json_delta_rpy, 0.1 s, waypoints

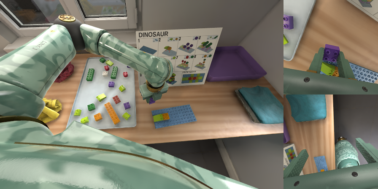R 417 -488 356, 0 0 -100, -85 -53 0, 110. L 393 39 74, -1 1 -100, 62 -78 -1, 31. Base. Camera 176 20 507, 46 15 -87, 31 -95 0

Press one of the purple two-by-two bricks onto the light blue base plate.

{"right": {"position": {"x": -0.3, "y": 0.0, "z": 0.1}, "rotation": {"roll": 0.1, "pitch": 0.0, "yaw": 0.0}}, "left": {"position": {"x": 0.2, "y": -30.2, "z": -0.1}, "rotation": {"roll": -0.4, "pitch": -0.2, "yaw": -3.4}, "grip": 0.00}, "base": {"forward": 0.1, "left": 0.5, "turn_left": 0.0}}
